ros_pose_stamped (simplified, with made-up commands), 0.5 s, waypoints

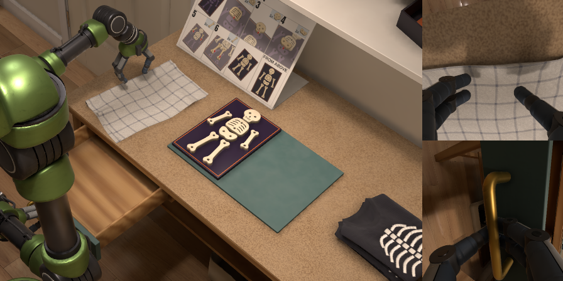R 221 45 719, 81 1 -58, 58 0 81, 0, tips 0 -5 144, 12 4 146, -12 5 145. L 705 212 858, 0 0 -100, 96 -27 0, 55, tips 0 37 145, 12 -36 147, -12 -36 147. Base. Camera -317 -956 2248, 53 43 -73, 69 -72 7
right_pose: {position: {x: 0.2212, y: 0.0454, z: 0.7186}, orientation: {x: 0.628, y: 0.631, z: 0.324, w: 0.321}}
right_gripper: {position: 0.0000}
right_thumb: {thumb_x: 0.0000, thumb_y: -0.0053, thumb_z: 0.1439}
right_index: {index_x: 0.0115, index_y: 0.0037, index_z: 0.1462}
right_middle: {middle_x: -0.0115, middle_y: 0.0046, middle_z: 0.1453}
left_pose: {position: {x: 0.7052, y: 0.2123, z: 0.8584}, orientation: {x: 0.798, y: 0.602, z: 0.000, w: 0.002}}
left_gripper: {position: 0.0553}
left_thumb: {thumb_x: 0.0000, thumb_y: 0.0366, thumb_z: 0.1454}
left_index: {index_x: 0.0115, index_y: -0.0358, index_z: 0.1468}
left_middle: {middle_x: -0.0115, middle_y: -0.0357, middle_z: 0.1466}
base: {forward: 0.0000, left: 0.0000, turn_left: 0.000}

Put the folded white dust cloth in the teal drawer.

right_pose: {position: {x: 0.2099, y: 0.0454, z: 0.7328}, orientation: {x: 0.630, y: 0.617, z: 0.353, w: 0.312}}
right_gripper: {position: 0.0475}
right_thumb: {thumb_x: 0.0000, thumb_y: -0.0358, thumb_z: 0.1454}
right_index: {index_x: 0.0115, index_y: 0.0340, index_z: 0.1465}
right_middle: {middle_x: -0.0115, middle_y: 0.0350, middle_z: 0.1468}
left_pose: {position: {x: 0.7057, y: 0.2124, z: 0.8581}, orientation: {x: 0.798, y: 0.602, z: -0.001, w: 0.002}}
left_gripper: {position: 0.0552}
left_thumb: {thumb_x: 0.0000, thumb_y: 0.0375, thumb_z: 0.1455}
left_index: {index_x: 0.0115, index_y: -0.0359, index_z: 0.1468}
left_middle: {middle_x: -0.0115, middle_y: -0.0359, middle_z: 0.1468}
base: {forward: -0.0001, left: 0.0000, turn_left: 0.000}
